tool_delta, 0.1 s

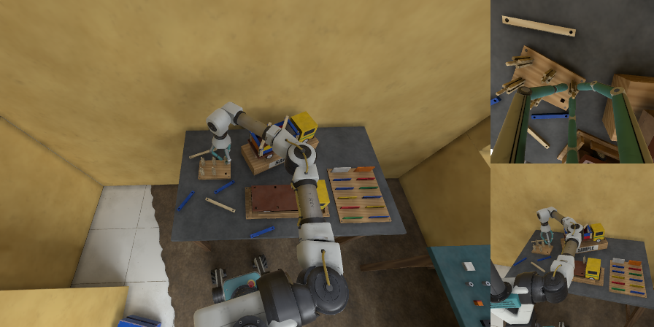R -110 940 563, 0 100 0, 100 0 2, 24, tips 0 -17 199, 16 9 199, -16 10 199. Base. Camera 1810, 0 87 49, 100 0 0

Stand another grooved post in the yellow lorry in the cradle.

R499499511500500500492t500505498i493496498m507496498 B500500500
